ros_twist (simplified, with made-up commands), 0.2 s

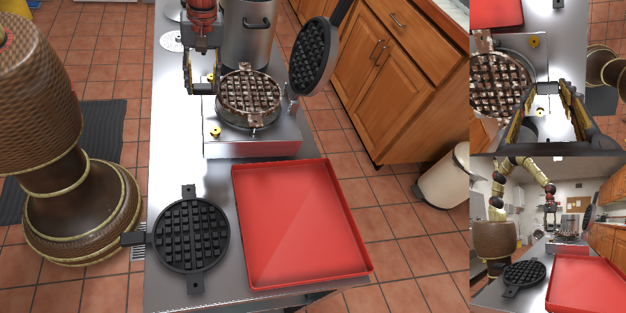R 544 -272 962, -1 1 -100, -95 30 1, 52. Camera 361 -826 1445, 29 51 -81, 92 -39 8

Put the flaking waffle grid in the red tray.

twist: {linear: {x: 0.002, y: 0.000, z: 0.038}, angular: {x: 0.00, y: 0.00, z: 0.00}}
gripper: {position: 0.036}
